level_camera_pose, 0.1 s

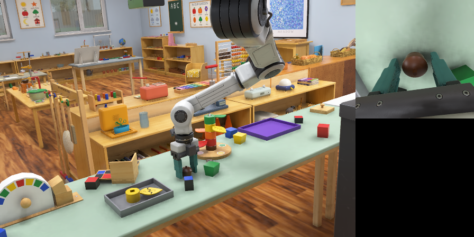R -7 549 1168, 0 100 0, 80 0 60, 58. Base. Camera 1368, -2 28 96, 100 7 0
R498637542500600500580500560058 B500500500

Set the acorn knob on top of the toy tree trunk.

R498637542500600500580500560018
